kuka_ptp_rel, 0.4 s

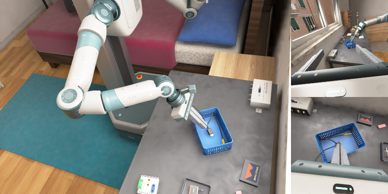R joints 39 78 -47 116 58 -59 39, 602 -487 66, 56 2 -83, 2 -100 -1, 2. L joints 34 19 1 126 -97 84 -18, 563 89 309, 34 -92 -19, -94 -34 -4, 128. Torso joints 609. Camera 720 -1042 944, -35 55 -75, 92 35 -18

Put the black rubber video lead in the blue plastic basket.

R: PTP_REL {A1 0.95, A2 -3.12, A3 -1.34, A4 -6.39, A5 0.36, A6 1.68, A7 -4.60}
R: GRIP(0.2)
L: PTP_REL {A1 -0.09, A2 0.01, A3 0.04, A4 0.06, A5 0.01, A6 -0.02, A7 -0.04}
